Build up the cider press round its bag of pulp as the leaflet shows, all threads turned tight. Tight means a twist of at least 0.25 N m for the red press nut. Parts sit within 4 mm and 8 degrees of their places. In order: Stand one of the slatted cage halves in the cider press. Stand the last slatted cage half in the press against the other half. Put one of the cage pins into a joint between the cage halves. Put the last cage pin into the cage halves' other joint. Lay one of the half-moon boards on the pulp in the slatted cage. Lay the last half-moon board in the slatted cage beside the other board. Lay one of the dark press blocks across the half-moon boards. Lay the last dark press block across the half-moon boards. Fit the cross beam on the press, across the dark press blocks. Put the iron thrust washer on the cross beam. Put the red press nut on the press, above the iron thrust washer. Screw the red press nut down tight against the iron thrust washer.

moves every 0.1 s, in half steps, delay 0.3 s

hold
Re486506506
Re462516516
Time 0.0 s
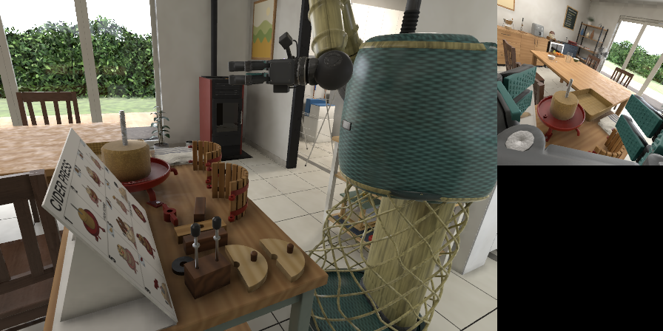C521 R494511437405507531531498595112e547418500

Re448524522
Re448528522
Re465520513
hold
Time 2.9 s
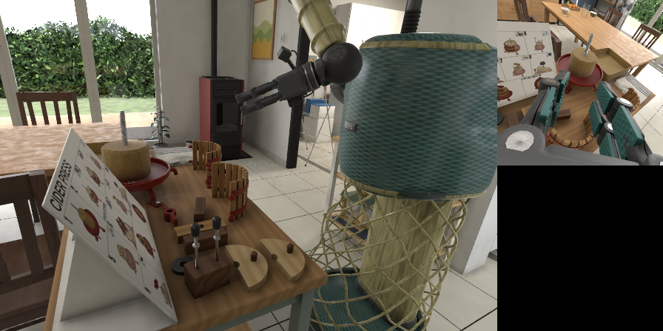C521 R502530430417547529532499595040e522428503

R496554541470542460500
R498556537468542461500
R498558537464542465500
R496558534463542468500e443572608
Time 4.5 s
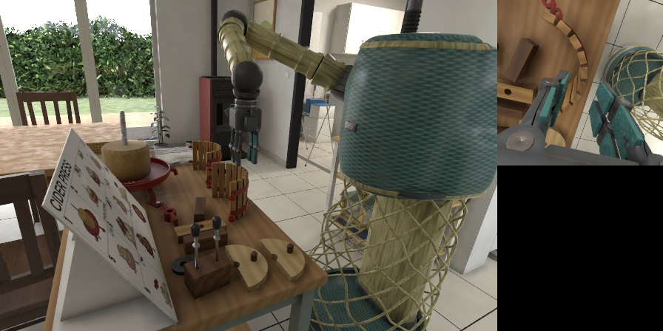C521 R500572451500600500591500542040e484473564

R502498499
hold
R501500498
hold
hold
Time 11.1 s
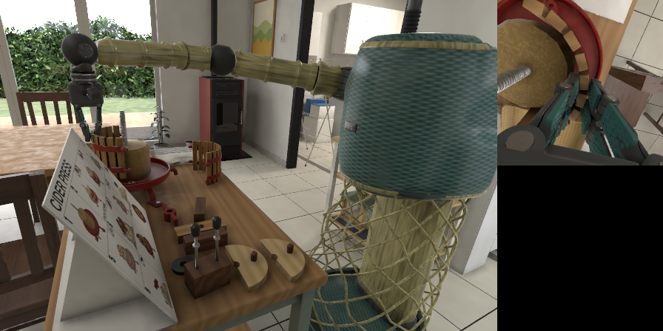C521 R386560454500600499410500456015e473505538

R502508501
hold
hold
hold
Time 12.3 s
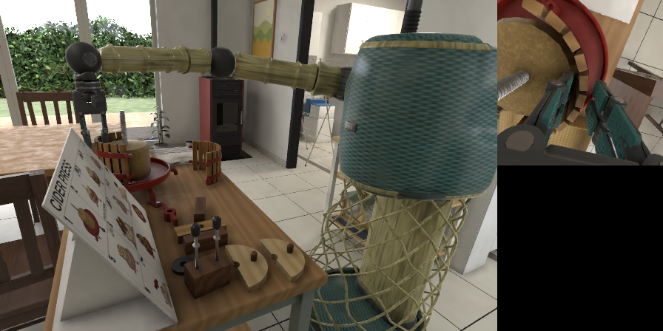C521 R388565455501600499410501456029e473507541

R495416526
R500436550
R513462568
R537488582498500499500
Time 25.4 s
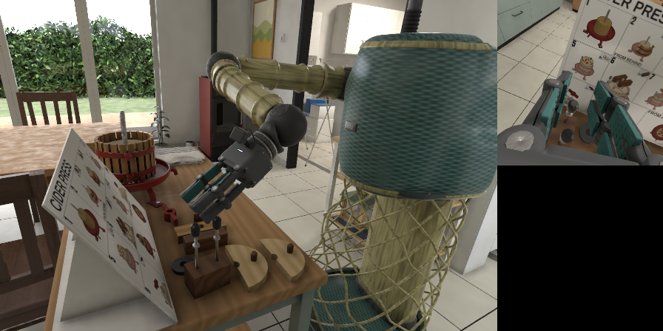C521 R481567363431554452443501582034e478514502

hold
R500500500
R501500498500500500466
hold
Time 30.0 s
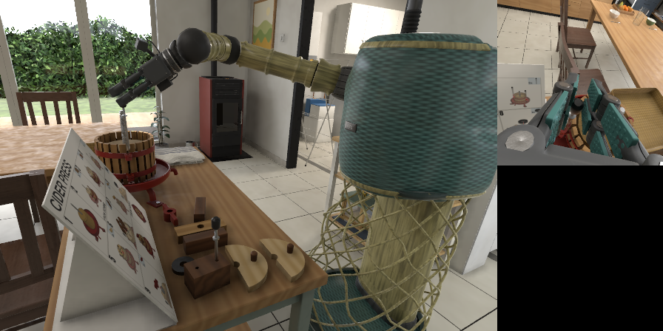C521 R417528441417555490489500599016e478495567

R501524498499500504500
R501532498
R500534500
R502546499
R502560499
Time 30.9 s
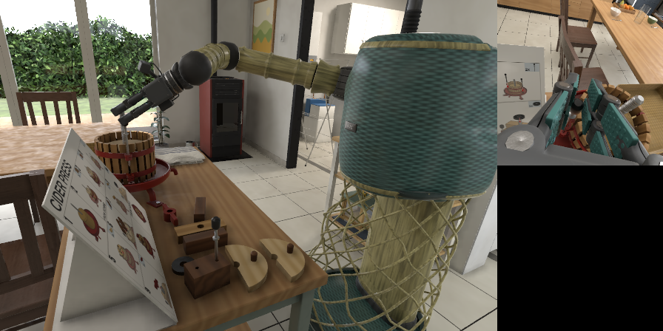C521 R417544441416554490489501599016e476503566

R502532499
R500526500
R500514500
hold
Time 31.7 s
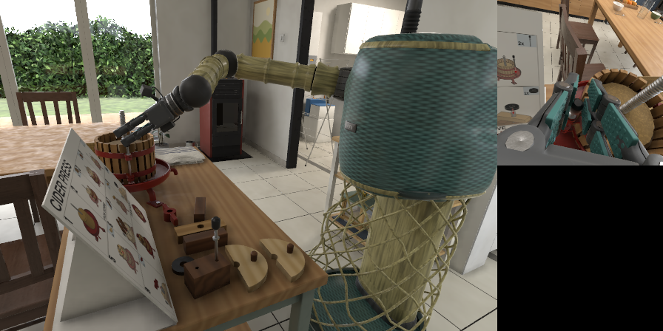C521 R417556441416554490489501599016e475509566

hold
R502494499
R511476499
R521456498500500500508
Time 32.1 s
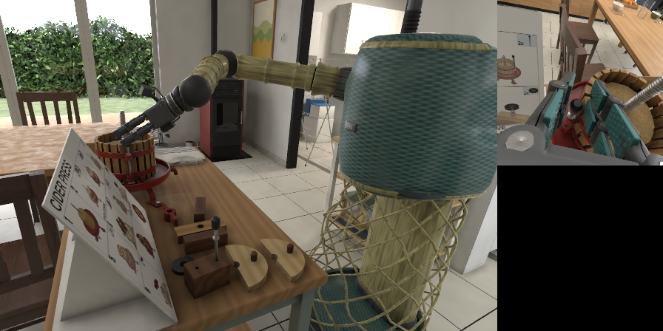C521 R417556441416554490489501599026e475509566

R542444483
R563446464500496500500
R576470441502488501500
R578494427502482501500
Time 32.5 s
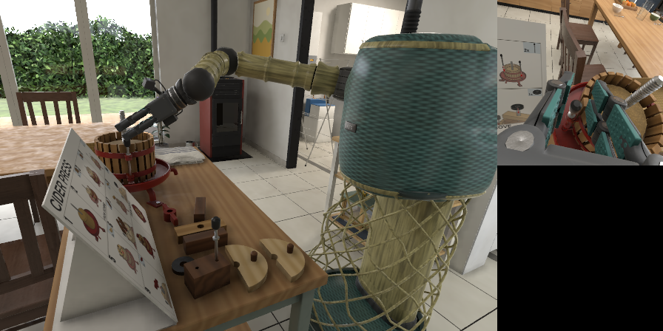C521 R420550441416554490489501599034e475506566

R579510421500480500500e492508450
R580518419500480500500
R578522419501478498500
R579520417501476498500
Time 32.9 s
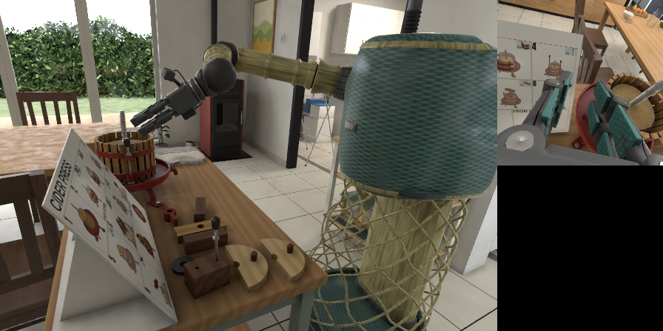C521 R436544428417553482479500598034e475501559

R580522419501478498500
R579524421501478498500
R578524419501478498500
R578524419500478500500
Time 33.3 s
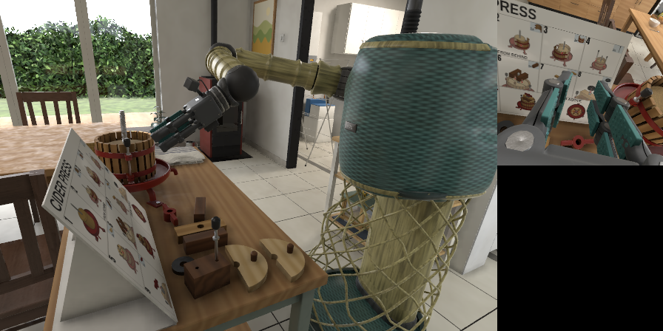C521 R456550408422554468462500593034e473503543

R578524419500478500500e500524435
R577524421498478499500e505520433
R575526420498484499500e508520423
R572528423500490500500
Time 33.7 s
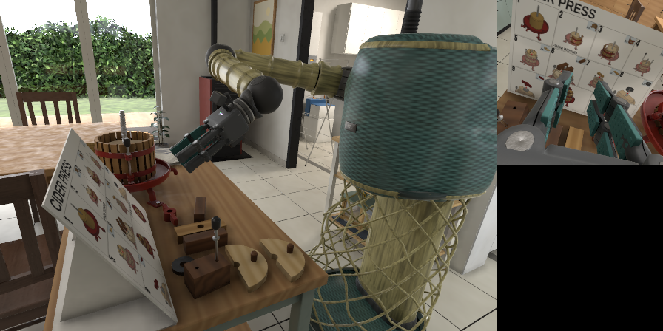C521 R471554393428555458449500586034e474505532

R563524433
R548524449500498500500
R524522469
R506522485
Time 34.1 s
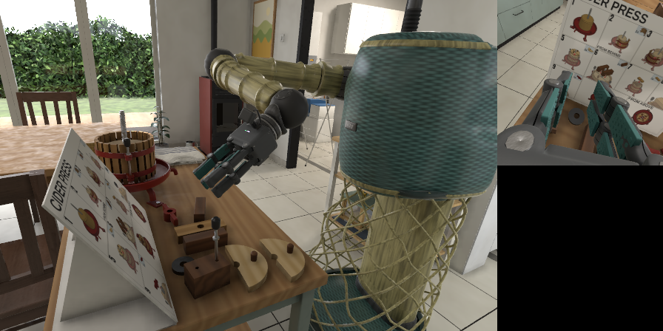C521 R488561374433555451441500581034e476510511

hold
R500504500
R500500500
hold
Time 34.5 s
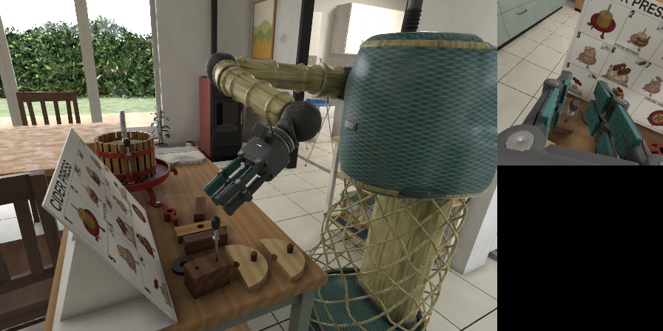C521 R491565370433555450441500581034e477513506

hold
hold
R493514496
R486530492
R486536490
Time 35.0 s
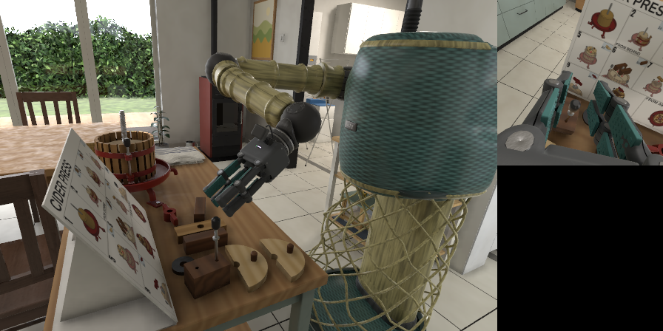C521 R491565370433555450441500580034e477513506

R490532491
R495520496
R498506499
hold
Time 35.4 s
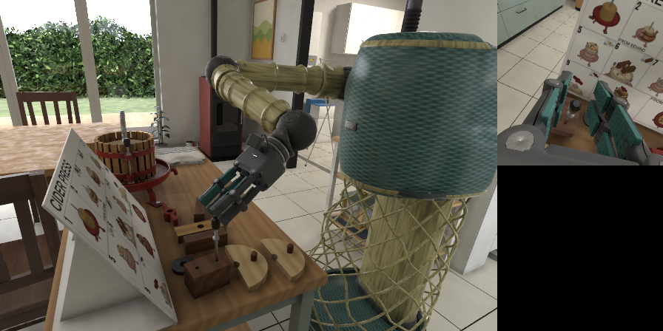C521 R488571368433555450441500580034e477517504

R502498501498500501466
hold
R500500500500500500500
hold
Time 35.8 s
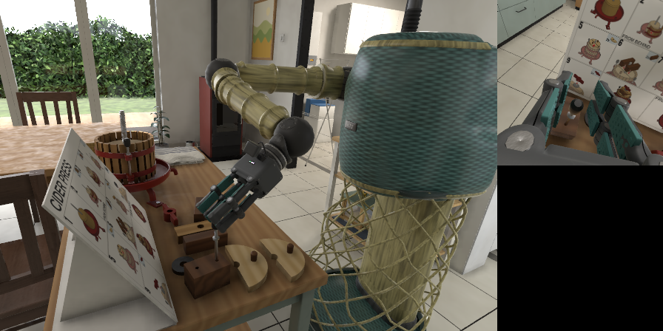C521 R488573368433555450441500580034e477518504

hold
hold
R500474500
R500446500
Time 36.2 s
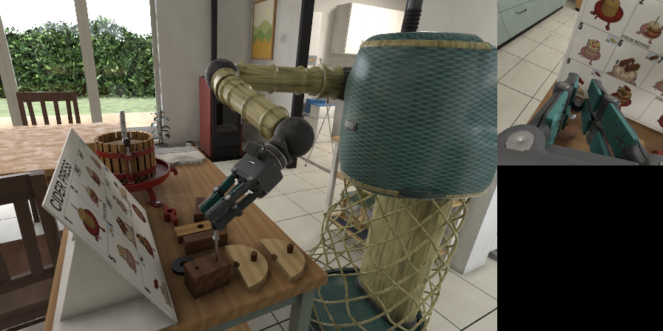C521 R488573368433554450441501580016e477518505

R496420505
R490408514
R471412535
R455424556
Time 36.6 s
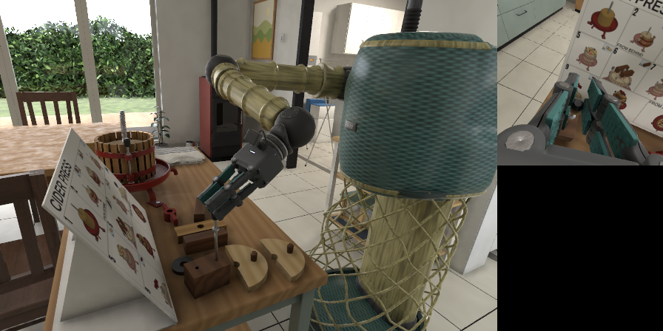C521 R487563368433554450441501580016e477512506

R443440573
R437452580
R436464583
R434466585
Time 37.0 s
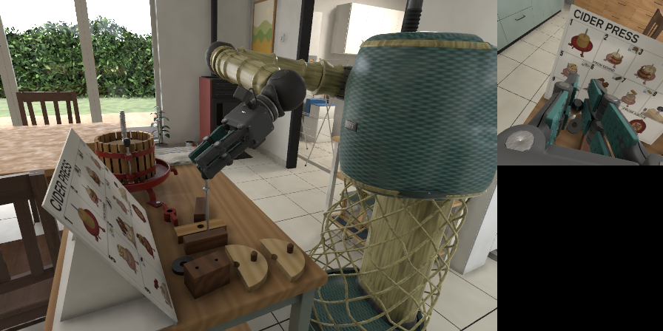C521 R481547377433554450440501580016e476504515

R435470587500498500500e500496606
R435472587
R437474588500496500500
R437472586500496500500
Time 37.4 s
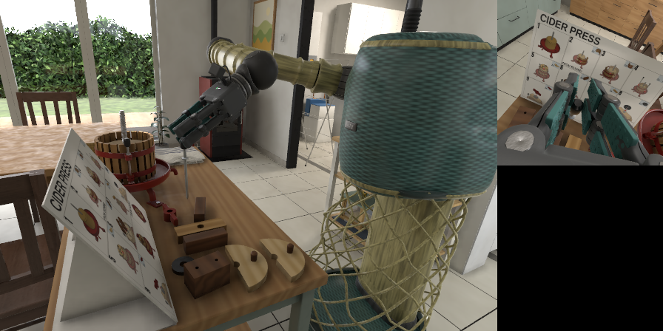C521 R466539395433554450440501580016e474499538

R437472586500496500500
R437472588500496500500e522498602
R437472588500494500500e525504599
R437470588500494500500e529502594
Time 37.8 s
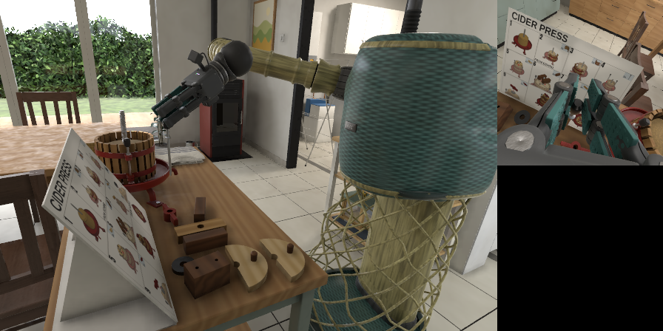C521 R452533414434554448438501579016e476498561

R437470588500496500500e531498586
R437468586500496500500e533496580
R437468586500496500500e534498577
R437472586500496500500e534502570
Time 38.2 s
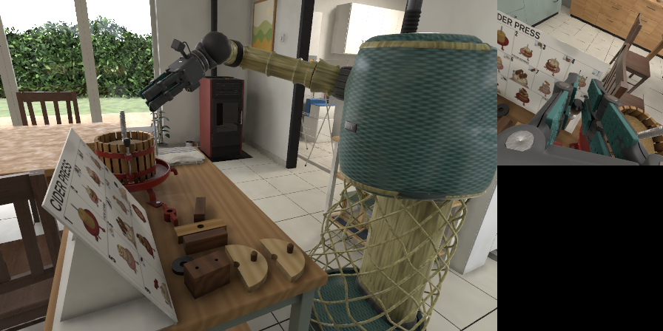C521 R439527433437554445435501576016e481498583

R433474587500494500500e533502564
R434476585e533504560
R432480584500496500500e529510552
R430488584500496500500
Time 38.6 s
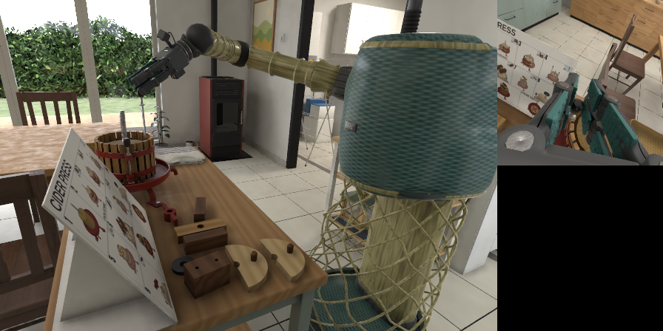C521 R425521452438554443432501574016e489498600

R428498583500496500500
R428508581499496502500
R433524574499496502500
R442538562
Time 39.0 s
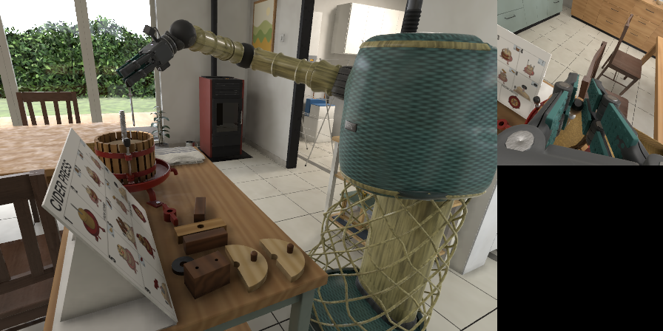C521 R407518473441555440429501571016e496500614

R464546539
R485542516502500501500e499524504
R497524503
hold
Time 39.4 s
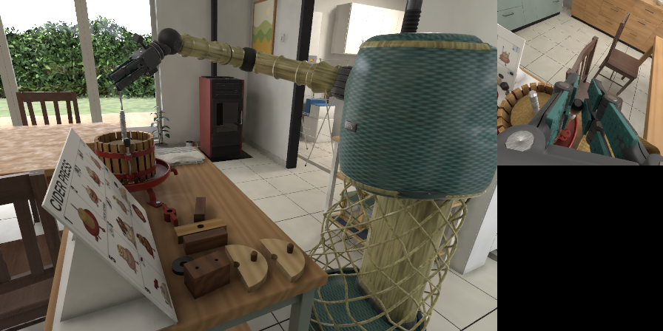C521 R395525486442554439428501569016e499505619

hold
hold
R501500498
R499500496
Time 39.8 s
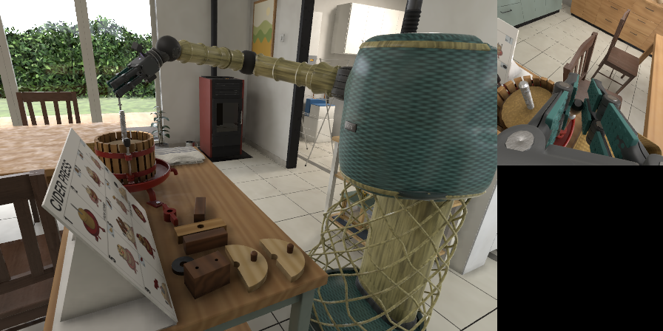C521 R395528487442554439428500569016e499507619

hold
hold
hold
R502512499
R502526499499498502500
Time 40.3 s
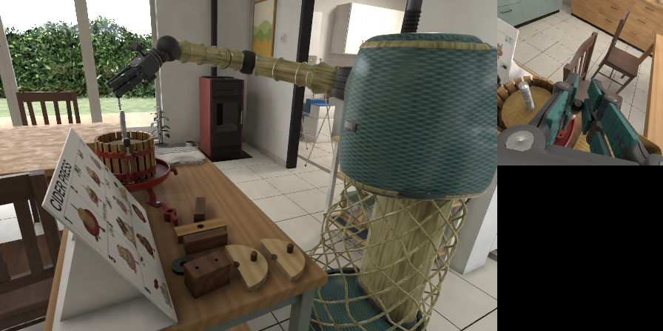C521 R394528487442554439428500569016e499507619

R500532500
R500534500
R502546499
R502558499
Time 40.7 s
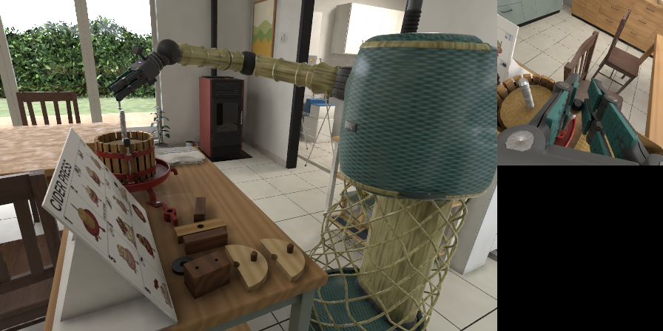C521 R394532486442554439427500569016e499508619

R501562498
R501558498
R502550499
R502540499
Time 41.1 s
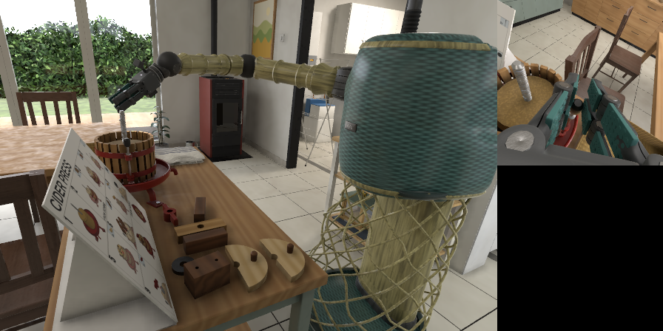C521 R394543486442554439427500569016e499511619

R502534501e498520499
R502526501
R500514500
R501504498
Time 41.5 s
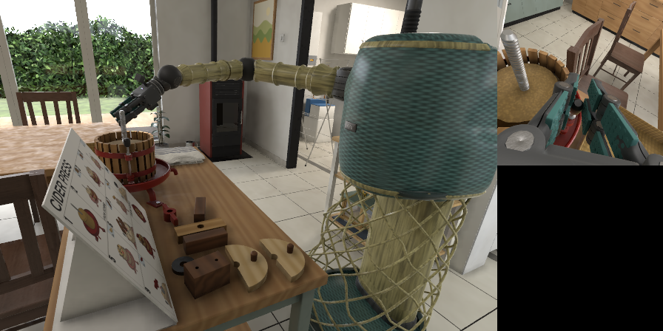C521 R394554486442554439427500569016e498516619

hold
hold
R501504498500500500510
R501504498500500500509
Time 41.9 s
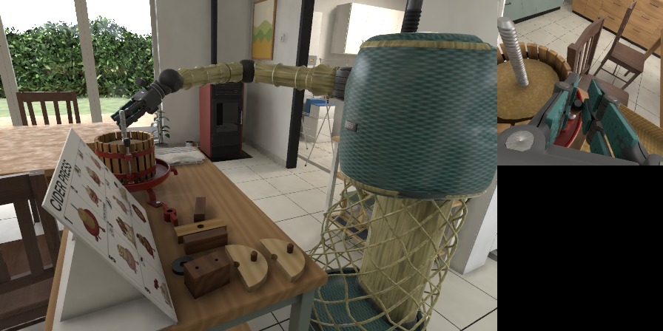C521 R394555487442553439427500569016e498517620

hold
hold
R505484504
R510464509
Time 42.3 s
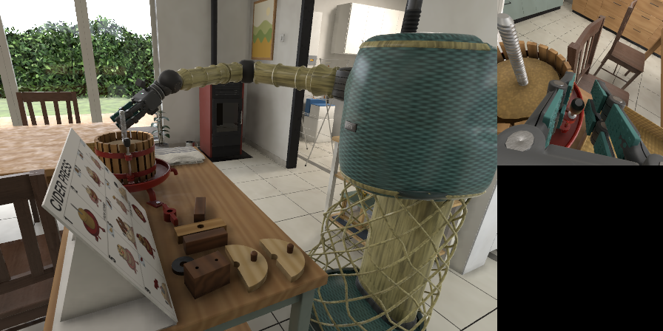C521 R394556486442553439427500569025e498517620

R526448503500500500512
R547444489
R566454465502494499500
R580474446506488495500
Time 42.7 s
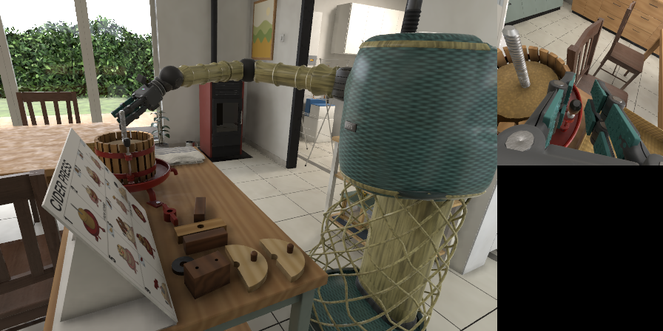C521 R396551488442553439427500569026e499516621

R587494432509482492500e487490482
R589510424514476487500
R586520421518472487500
R582526420520470487500
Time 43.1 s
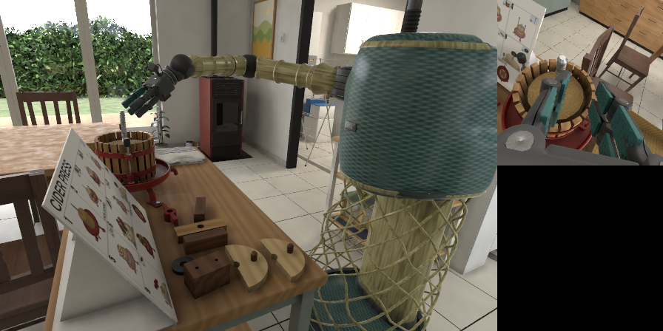C521 R411543480446556437424500565038e501511622

R578532419520470487500
R578536419522470488500e459490432
R575538420522470490500
R575540420522470490500
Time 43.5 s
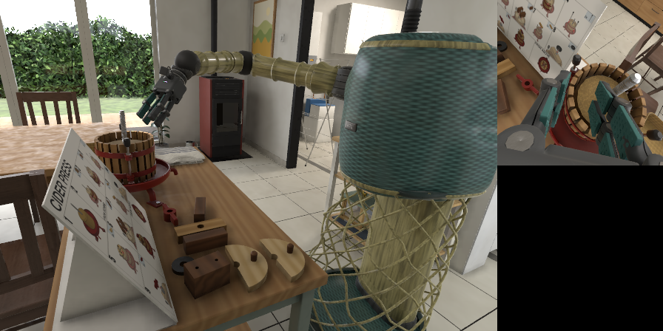C521 R429548463465569436412499548038e495507614

R574538419523472492500
R574538419524472495500
R575540420524470495500e463490398
R573540421524472497500e466496394
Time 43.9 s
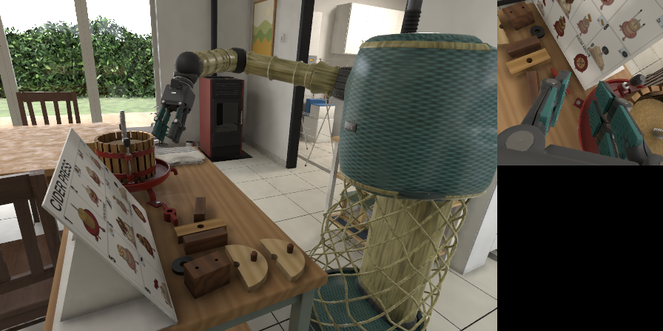C521 R447558444485582445403500525038e484504593

R571540423523472498500
R573540421523472498500
R575540422525472499500
R574540424525472501500
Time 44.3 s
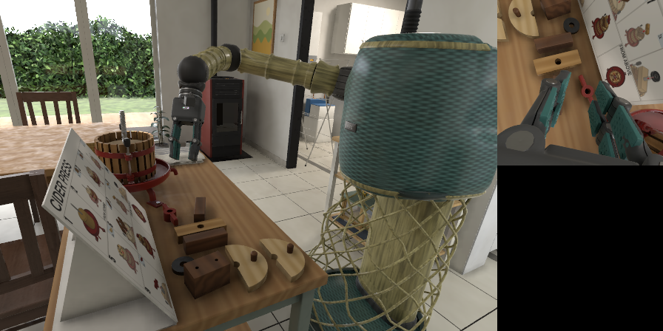C521 R461565429497590457400499506038e478502576

R572540423524472505500
R572538423524472505500
R572538423523472507500e506504364
R572540423523472507500e514504367
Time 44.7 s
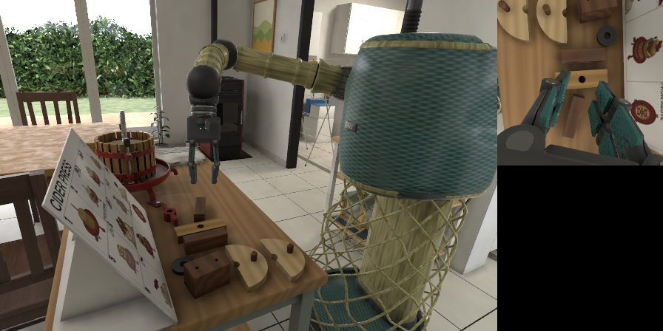C521 R477574413504597474401500485038e474500550

R571542423519478508500e521502371
R571542423517484507500e526510374
R568544430511492505500e528512391
R559544440505496504500e525516414
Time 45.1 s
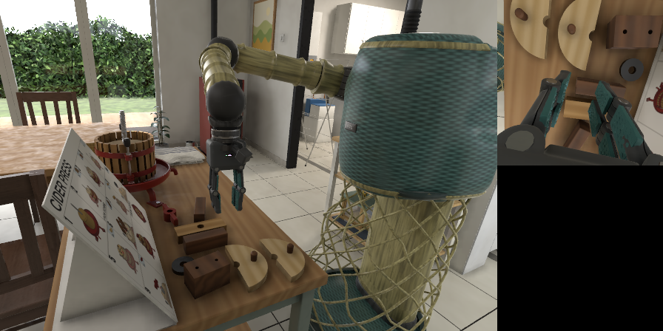C521 R493583396503600492406500465038e476500521

R542536456e517522442
R521530477e506524471
R506522493e501516490
R502512501e501504498
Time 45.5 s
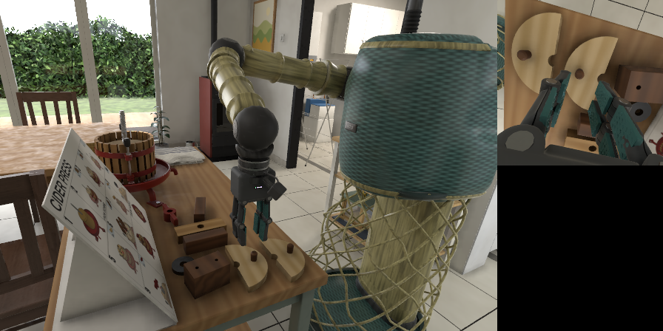C521 R506593382500600500409500459038e481502497

R500502500
hold
hold
hold
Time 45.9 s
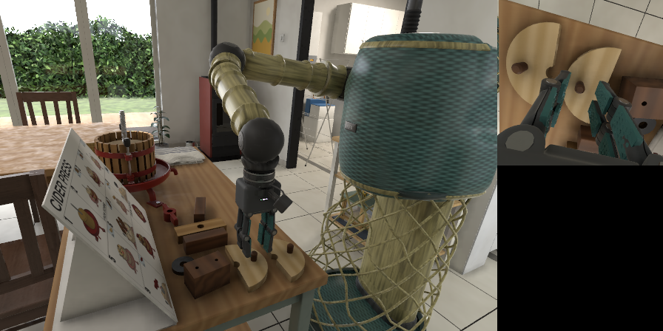C521 R508597380500600499409499459038e482505493

hold
R501500502
hold
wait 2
R500514500501500498500
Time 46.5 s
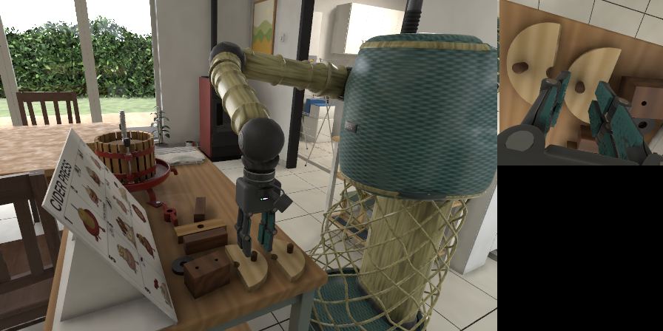C521 R508597380500600499409499459038e482505494

R502530501
R502536501
R501528498
R500516500
